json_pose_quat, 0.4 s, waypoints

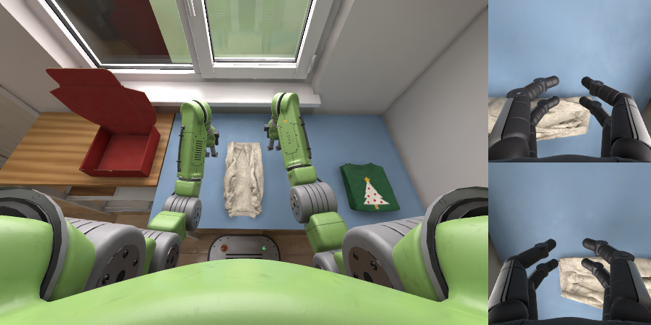R 560 -131 80, 14 0 -99, -99 0 -14, 40, tips 18 -28 147, 18 28 147, -18 27 147, -18 -27 147. L 524 142 78, 12 -3 -99, 99 1 12, 34, tips 18 25 146, 18 -24 146, -18 -24 146, -18 25 146. Base. Head 0 62. Camera 99 0 747, 47 0 -88, 0 -100 0
{"right": {"position": [0.560, -0.131, 0.080], "rotation": [0.050, -0.706, 0.705, -0.048], "gripper": 0.040, "thumb": [0.018, -0.028, 0.147], "index": [0.018, 0.028, 0.147], "middle": [-0.018, 0.027, 0.147], "ring": [-0.018, -0.027, 0.147]}, "left": {"position": [0.524, 0.142, 0.078], "rotation": [0.053, 0.704, 0.707, 0.029], "gripper": 0.034, "thumb": [0.018, 0.025, 0.146], "index": [0.018, -0.024, 0.146], "middle": [-0.018, -0.024, 0.146], "ring": [-0.018, 0.025, 0.146]}, "base": [0.000, 0.000, 0.000], "head": [0.000, 1.082]}

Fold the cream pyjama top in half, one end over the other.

{"right": {"position": [0.559, -0.131, 0.080], "rotation": [0.049, -0.706, 0.705, -0.048], "middle": [-0.018, 0.028, 0.147], "ring": [-0.018, -0.028, 0.147]}, "left": {"position": [0.380, 0.131, 0.029], "rotation": [0.062, 0.705, 0.704, -0.060], "gripper": 0.036, "thumb": [0.018, 0.026, 0.147], "index": [0.018, -0.025, 0.147], "middle": [-0.018, -0.025, 0.146], "ring": [-0.018, 0.026, 0.146]}}
